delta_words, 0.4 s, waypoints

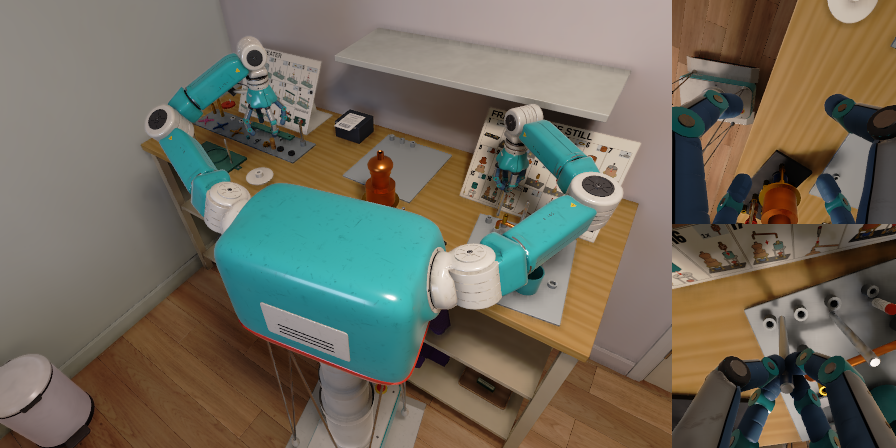R 428 781 918, 1 100 0, -4 0 -100, 4, tips 0 -8 123, 10 0 123, 0 10 124, -8 0 123. L -250 621 1063, 0 100 0, -51 0 86, 80, tips 0 47 123, 47 0 123, 0 -46 123, -47 0 123. Base. Camera 1798, -5 70 71, 100 8 0

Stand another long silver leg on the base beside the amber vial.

R left 121 up 24 near 57 tipaway 0 close 4t500510494i486500492m500484490r513500492 L right 0 open 1t500500500i500500500m500500500r500500500 B500500500
